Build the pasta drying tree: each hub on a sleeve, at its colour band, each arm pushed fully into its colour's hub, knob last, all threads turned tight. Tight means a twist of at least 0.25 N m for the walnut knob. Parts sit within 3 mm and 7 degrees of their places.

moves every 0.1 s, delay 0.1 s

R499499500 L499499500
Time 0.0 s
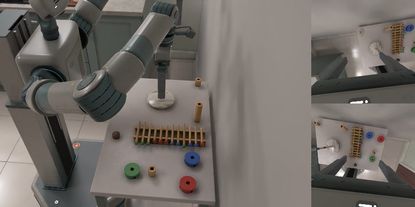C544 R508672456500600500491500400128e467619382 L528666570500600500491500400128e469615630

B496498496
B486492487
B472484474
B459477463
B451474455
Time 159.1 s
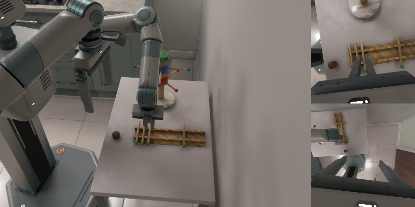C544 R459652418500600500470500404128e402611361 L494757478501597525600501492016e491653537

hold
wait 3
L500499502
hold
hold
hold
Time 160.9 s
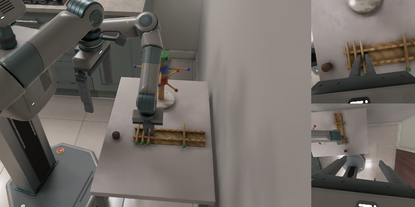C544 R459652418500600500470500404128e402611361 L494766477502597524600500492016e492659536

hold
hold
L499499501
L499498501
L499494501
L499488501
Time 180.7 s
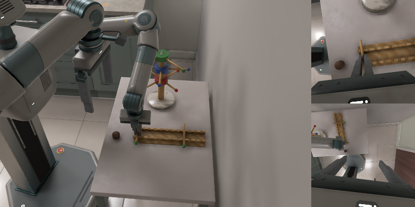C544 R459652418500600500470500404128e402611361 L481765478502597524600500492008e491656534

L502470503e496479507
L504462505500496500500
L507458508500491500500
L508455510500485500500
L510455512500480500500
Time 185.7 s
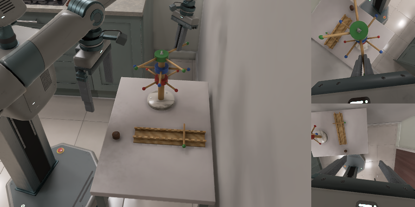C544 R459652419500600500470500404128e402611361 L527700553481597484435500576008e465637606

L486498488
L485498488
L486499488499501501500
L487499489499501502500
L489499491
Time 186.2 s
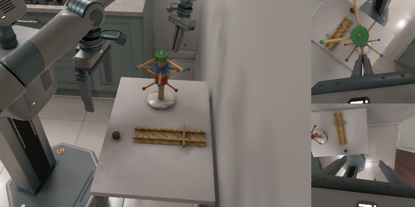C544 R459652419500600500470500404128e402611361 L524700550481597484436500577008e465636607

hold
hold
hold
hold
L494499495499501501500
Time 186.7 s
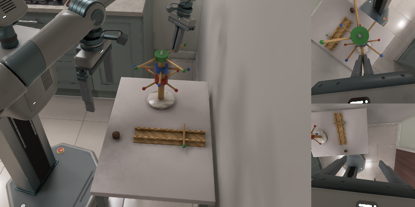C544 R460652419500600500470500404128e401611361 L524700550481597484435500576008e464636607

L498499499500500500500
L499499499
L499499499500500499510
L498499499500500500508
hold
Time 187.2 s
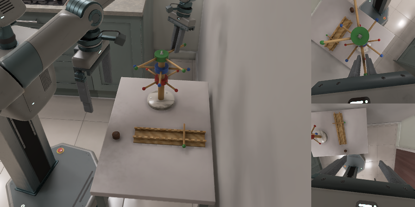C544 R459652418500600500470500405128e401611361 L523700550482597485436500577018e464636607

hold
L500499500
L500494500
L501488500
L504480498
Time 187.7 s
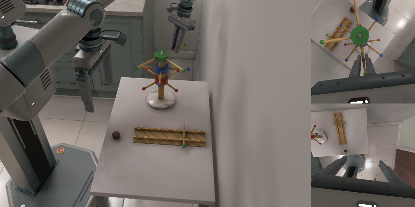C544 R459652419500600500470500405128e402611361 L524699550481597485436500576016e465636607

L509476494
L518481482501498499500
L525491469502496498500
L530504456504492496500
L531515450505489495500
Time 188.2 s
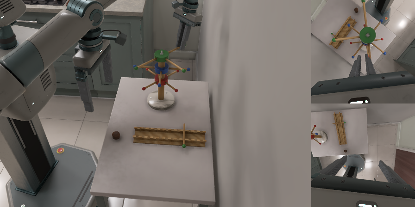C544 R459652419500600500470500405128e402611361 L531693544483597485433499575016e468633599

L528523447506487494500
L524529447506487494500
L520533448506487494500
L516535449506487494500e521514458
L511538450506487494500e520517459
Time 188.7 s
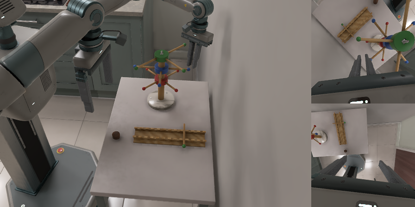C544 R459652419500600500470500404128e402611361 L543704521492599492420498561016e478633580

L507540450506487494500
L502542452506487495500
L497543453507487495500
L492544455507487496500
L488545456507487496500e513522455
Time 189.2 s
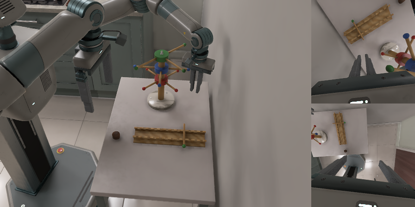C544 R459652419500600500470500405128e402611362 L545722500500600502410499544016e486638561

L485544458507487496500e512526455
L483545459507487497500e509526453
L482546461507487497500
L481547464507487498500
L483544470508487498500
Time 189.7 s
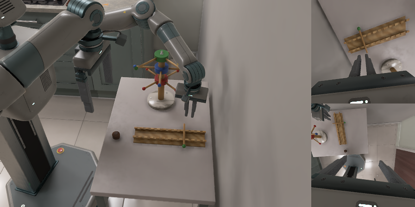C544 R459652419500600500470500404128e402611361 L540741484503599512404499527016e490647541

L486540478508488498500
L491531487506490498500
L495521494504492499500
L498510499502495499500
hold
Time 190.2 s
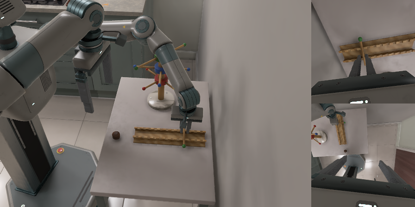C544 R459652418500600500470500404128e402611361 L534758474502597524400500509016e490657524

L499500501
hold
L499499501
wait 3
L500499502
hold
hold
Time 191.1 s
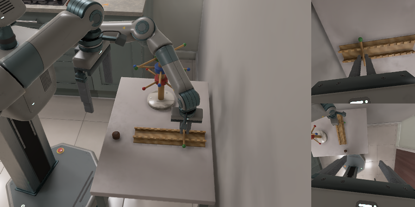C544 R459652418500600500470500405128e402611361 L534758474502597524400500508016e490658523

L499499501
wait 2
L499502500
L498506500501500500500
L498513500
L499517501e502520496
L499517501e503523500
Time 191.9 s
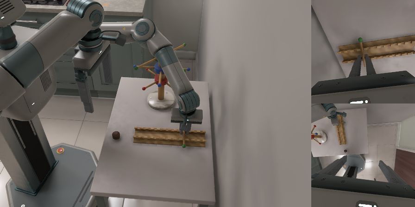C544 R459652418500600500470500404128e402611361 L534760474502597525400500508016e490659522

L500513502
hold
L499502501
hold
L499499500500500500484
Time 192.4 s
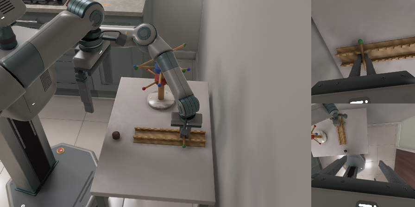C544 R459652418500600500470500404128e402611361 L534766474502597525400500508016e491665523

L499499501
hold
hold
L499498501
L499494501
L499487501
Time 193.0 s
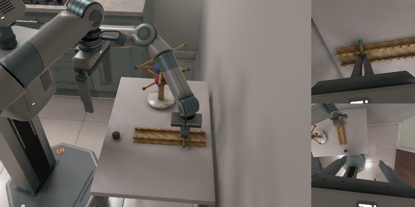C544 R459652418500600500470500404128e402611361 L534766474502597525400500508008e491665523

L498475502
L496465504499501500500
L492459508500504500500
L489457511500508501500
L487457514500514501500
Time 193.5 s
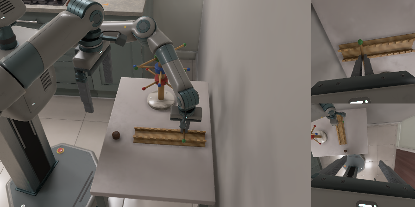C544 R459652418500600500470500404128e402611361 L533755475503597524400500509008e491657527

L486457515500519501500
L485458516500522500500
L484459516500523500500
L483460517500522501500
L482461517500522501500
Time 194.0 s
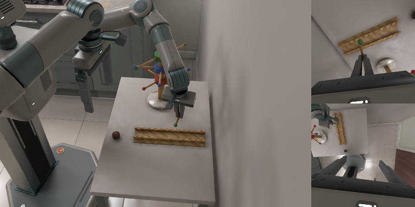C544 R459652418500600500470500404128e402611361 L528737481509597523407500536008e488642539

L482462518501522501500
L482462519501523500500
L481462520500523500500
L481463521500523501500
L480464522500522501500
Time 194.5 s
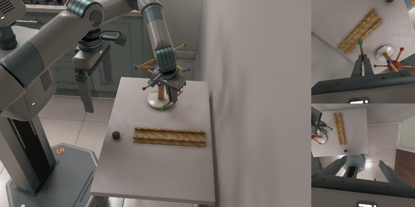C544 R459652418500600500470500404128e402611361 L520721489516597519424500565008e483631554

L480466522500522501500e485483536
L479466523500522500500
L479467524500523500500
L478468526501523501500
L478470527501523501500
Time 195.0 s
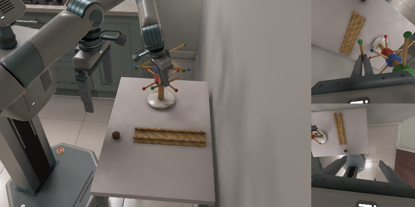C544 R459652418500600500470500404128e402611361 L512706499522597512451500587008e476623572

L478472528500523501500
L478473529500522500500
L478475531500522500500
L478477533500522500500
L478480534501523501500
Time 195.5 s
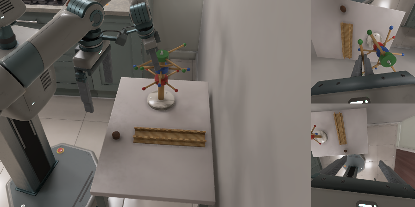C544 R459652419500600500470500404128e402611361 L502694511524597504484500599008e467623591

L479482535500523501500e476513544
L479485537501523501500
L480488539500522500500
L481492540500522500500
L482496541500522500500
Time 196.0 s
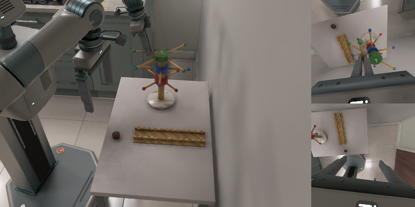C544 R459652419500600500470500404128e402611361 L494686527524597496518500598008e456629611

L483501541501523501500
L485505541501523501500
L488510541501523501500
L491514541500523500500
L495518539500523500500
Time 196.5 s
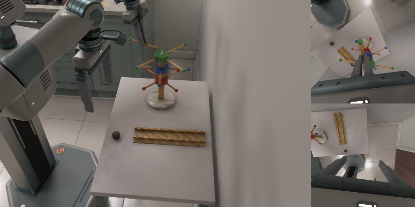C544 R459652419500600500470500404128e402611361 L487687545520597488551500586008e445645629

L499522536500522500500
L505525527501519500500
L511524517501514500500
L513517504501509500500
L512509495
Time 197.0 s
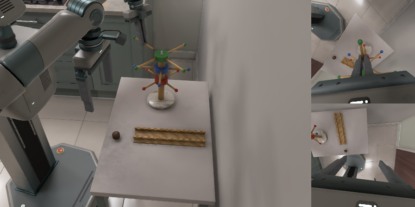C544 R459652419500600500470500404128e402611361 L488697559516597482574501567008e436660639

L507502493e506491495
hold
hold
hold
hold
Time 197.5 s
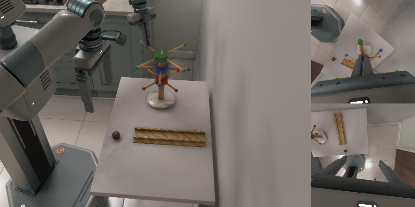C544 R459652419500600500470500405128e402611361 L491700558515597482577500564008e437659638

hold
L499499499
L499499498
hold
L498498498
hold
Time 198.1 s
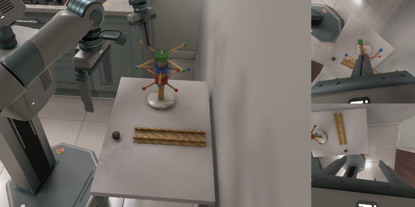C544 R459652419500600500470500404128e402611361 L492700558515597482577500564008e437659638

hold
L499499499
hold
L500500499500500499500
L500500498
L501500497
L501499496
L503499494499500499500
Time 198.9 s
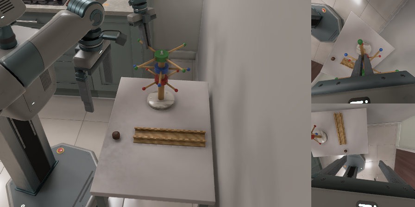C544 R459652419500600500470500405128e402611361 L492700557516597482577500564008e437659638

L504498492498500498500
L505498491
L507498489
L509498487
L509498487
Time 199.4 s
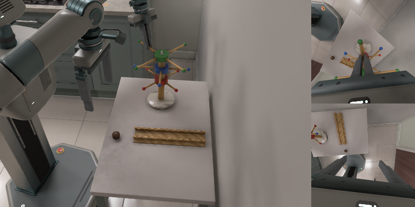C544 R459652420500600500470500404128e402611362 L493700556516597481576500564008e439657637

L508497487498500498500
L508497488
L507497489497500497500
hold
hold
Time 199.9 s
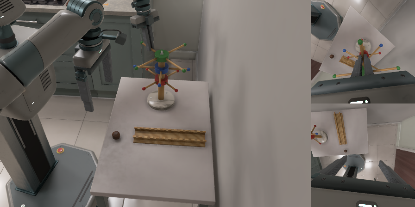C544 R459652419500600500470500404128e402611361 L496700553516597481576500565008e441655635

hold
L502498495499500499500
L499499499501500500500
L498499500
L498499499500500500510
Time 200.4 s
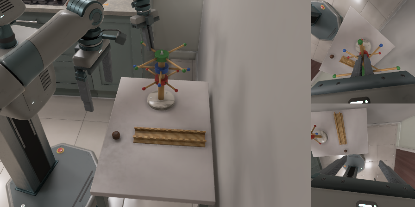C544 R459652419500600500470500405128e402611361 L496700553516597481576500564008e442655634

L499499498500500500508
hold
L498499500
hold
hold
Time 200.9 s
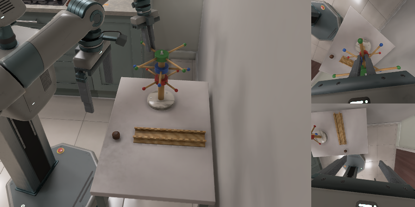C544 R459652418500600500470500405128e402611361 L496700552516597482576500565016e442655634

hold
hold
hold
Le500496499
Le497491500
Le496487499
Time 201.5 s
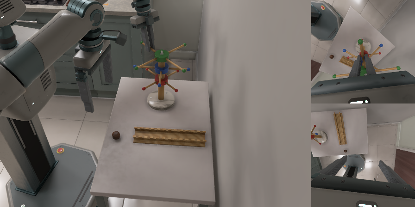C544 R459652419500600500470500404128e402611361 L496700552516597482576500565016e441655635

Le495485499
Le495485499
Le495484499
Le495483498
Le495483498
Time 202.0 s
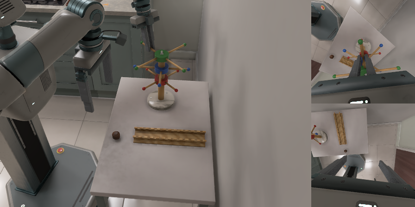C544 R459652419500600500470500404128e402611362 L496700552516597482576500565016e439650635

Le495483497
hold
hold
hold
hold
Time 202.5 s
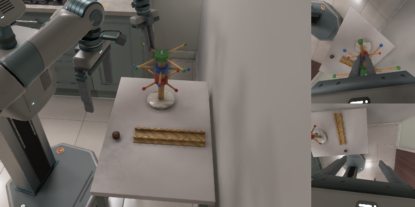C544 R459652419500600500470500405128e402611361 L496700552516597482576500565016e437644634

L498494501
L496488501
L493479499e501500500
L488475494e504499498
L481479481500499501500e511497493
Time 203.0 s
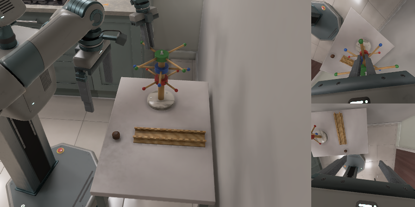C544 R459652419500600500470500404128e402611362 L494695553516597482576499565016e436644634

L474489467501497501500e519493486
L469505456502494502500e526488479
L468517451503492503540e529480473
L469528451502490503500e530475467
L470534451502490503500e531472462
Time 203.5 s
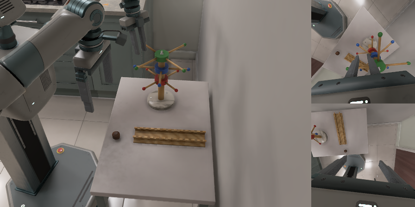C544 R459652419500600500470500405128e402611361 L483695537515598485571499570046e444640628

L472539453502490503500e534473456
L474541454502490503500e537476450
L476542454502490504500e540479445
L477543455501490504500e540484438
L478544455501490504500
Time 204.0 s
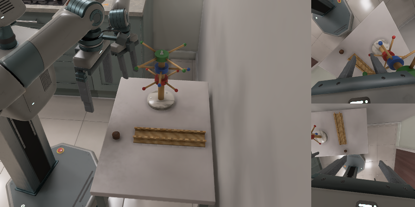C544 R459652419500600500470500404128e402611362 L472713517512599492560499580056e459628608

L478544455501490503500
L479544455501490503500
L480544455501490503500
L481544455501490504500e532515422
L481544454501490504500
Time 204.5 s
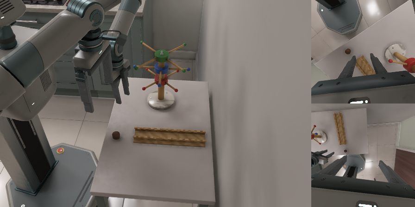C544 R459652419500600500470500404128e402611362 L464730500509600496548499588056e476627577

L482544455501490504500
L483545457501490503500
L486543463501490503500e517534444
L489539471500491503500e512532456
L493530482500492503500
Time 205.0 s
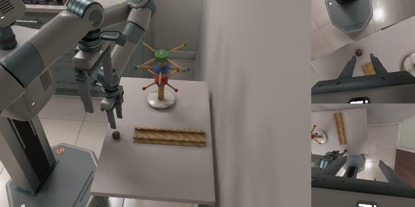C544 R459652418500600500470500404128e402611361 L457752479503600500533499594056e487638545

L495521492500494502500
L498511498500496501500
hold
hold
hold
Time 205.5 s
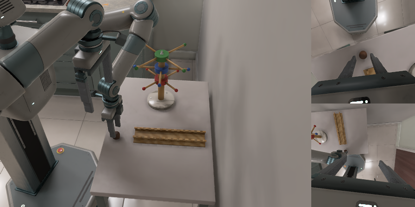C544 R459652418500600500470500404128e402611361 L455759476500600500526500597056e489645537

hold
hold
hold
L500499502
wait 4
L498503500
L498509500499500500500
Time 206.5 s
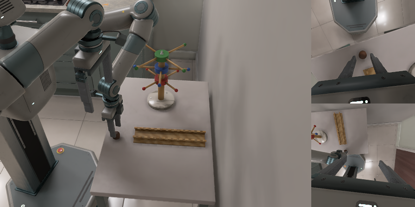C544 R459652418500600500470500405128e402611361 L456759476500600500526500597056e489645538

L498517500
L499523500
L499522500e503518492
L499517500
L499509500
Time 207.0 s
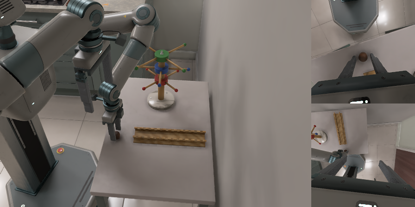C544 R459652418500600500470500405128e402611361 L455766476500600500526500597056e491651536

hold
hold
L500499501500500500460
L500499500500500500460
L500499500500500500465
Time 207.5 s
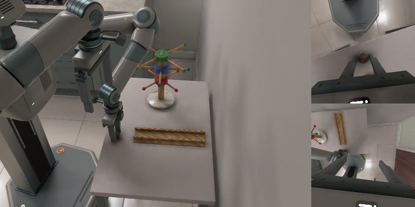C544 R459652418500600500470500404128e402611361 L455769476500600500526500597035e491653536

hold
L499498501
L499494501
L500487502
L504476504
